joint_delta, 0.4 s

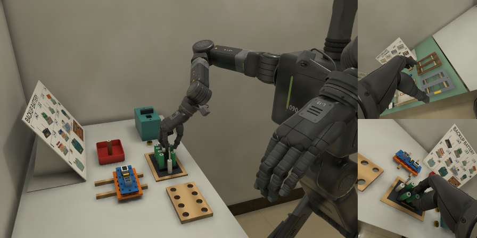R joints 97 75 -116 135 37 -65 81, 386 -290 86, 3 -2 -100, 99 -11 3, 9, tips 15 34 124, 24 56 126, 6 59 125, -10 42 56, -22 42 51. L joints 88 62 -50 118 77 -102 48, 418 282 340, 0 0 -100, -100 0 0, 96, tips 15 12 123, 21 -106 124, 4 -106 125, -13 -107 122, -28 -104 102. Torso joints 354. Base. Camera 751 561 627, -38 -82 -42, -91 42 0

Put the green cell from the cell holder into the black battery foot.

R495501499501493502503491t502514496i498491497m500492497r500500501l500500500 B500500500
